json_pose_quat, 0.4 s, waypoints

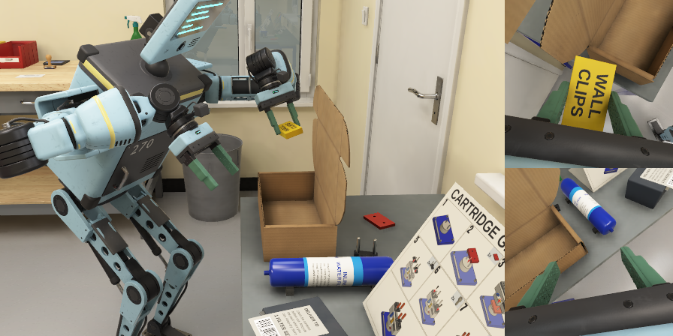R 555 -273 207, 70 6 -71, 9 -100 0, 86. L 498 160 199, 50 -13 -86, -62 -74 -25, 53. Base. Camera 1115 -1099 616, -47 80 -36, 86 50 0
{"right": {"position": [0.555, -0.273, 0.207], "rotation": [0.017, -0.925, -0.040, -0.378], "gripper": 0.086}, "left": {"position": [0.498, 0.160, 0.199], "rotation": [0.035, -0.894, 0.357, -0.266], "gripper": 0.053}, "base": [0.000, 0.000, 0.000]}

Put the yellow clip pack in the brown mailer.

{"left": {"position": [0.585, 0.040, 0.139], "rotation": [0.059, -0.858, 0.421, -0.286], "gripper": 0.043}}
